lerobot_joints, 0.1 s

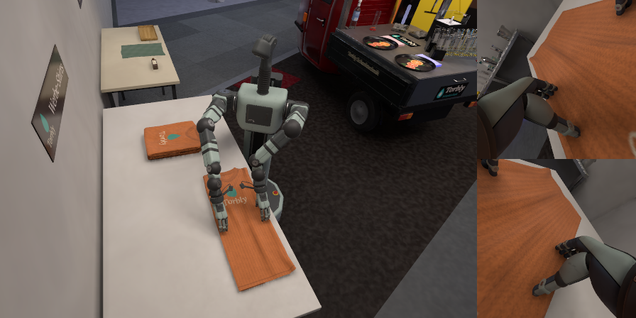R joints 97 8 45 54 20 -12 -55, 675 -64 20, 0 1 -100, 85 52 0, 79, tips 13 -6 104, 18 85 105, 3 85 105, -11 85 102. L joints 109 -3 39 84 57 9 28, 573 104 19, -1 0 -100, -85 -52 1, 79, tips 12 7 104, 18 -85 105, 3 -85 106, -11 -86 102. Torso joints 698. Base. Camera 1463 126 1196, -72 -12 -68, -21 98 5
{"right_j1.pos": 96.7, "right_j2.pos": 7.9, "right_j3.pos": 44.8, "right_j4.pos": 53.8, "right_j5.pos": 20.0, "right_j6.pos": -12.1, "right_j7.pos": -55.2, "right_grip.pos": 98, "right_thumb_x.pos": 12.5, "right_thumb_y.pos": -6.4, "right_thumb_z.pos": 104.5, "right_index_x.pos": 17.9, "right_index_y.pos": 85.3, "right_index_z.pos": 105.5, "right_middle_x.pos": 3.1, "right_middle_y.pos": 85.5, "right_middle_z.pos": 105.5, "right_ring_x.pos": -10.9, "right_ring_y.pos": 85.4, "right_ring_z.pos": 102.3, "left_j1.pos": 109.3, "left_j2.pos": -2.6, "left_j3.pos": 38.9, "left_j4.pos": 84.1, "left_j5.pos": 57.2, "left_j6.pos": 8.5, "left_j7.pos": 27.8, "left_grip.pos": 98, "left_thumb_x.pos": 12.1, "left_thumb_y.pos": 6.5, "left_thumb_z.pos": 104.4, "left_index_x.pos": 18.0, "left_index_y.pos": -85.4, "left_index_z.pos": 105.4, "left_middle_x.pos": 3.0, "left_middle_y.pos": -85.2, "left_middle_z.pos": 105.7, "left_ring_x.pos": -10.8, "left_ring_y.pos": -85.7, "left_ring_z.pos": 102.4, "t1.pos": 698.4, "forward.pos": 0.0, "left.pos": 0.0, "turn_left.pos": 0.0}

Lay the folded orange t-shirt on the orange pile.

{"right_j1.pos": 96.1, "right_j2.pos": 7.6, "right_j3.pos": 44.6, "right_j4.pos": 53.3, "right_j5.pos": 19.7, "right_j6.pos": -12.0, "right_j7.pos": -55.3, "right_grip.pos": 98, "right_thumb_x.pos": 12.6, "right_thumb_y.pos": -6.4, "right_thumb_z.pos": 104.6, "right_index_x.pos": 17.8, "right_index_y.pos": 85.2, "right_index_z.pos": 105.5, "right_middle_x.pos": 3.2, "right_middle_y.pos": 85.7, "right_middle_z.pos": 105.5, "right_ring_x.pos": -10.8, "right_ring_y.pos": 85.1, "right_ring_z.pos": 102.2, "left_j1.pos": 108.7, "left_j2.pos": -2.8, "left_j3.pos": 38.6, "left_j4.pos": 83.6, "left_j5.pos": 56.9, "left_j6.pos": 8.8, "left_j7.pos": 27.8, "left_grip.pos": 98, "left_thumb_x.pos": 12.2, "left_thumb_y.pos": 6.7, "left_thumb_z.pos": 104.9, "left_index_x.pos": 18.0, "left_index_y.pos": -85.3, "left_index_z.pos": 105.4, "left_middle_x.pos": 3.1, "left_middle_y.pos": -85.4, "left_middle_z.pos": 105.7, "left_ring_x.pos": -10.7, "left_ring_y.pos": -85.9, "left_ring_z.pos": 102.3, "t1.pos": 698.4, "forward.pos": 0.0, "left.pos": 0.1, "turn_left.pos": 0.0}
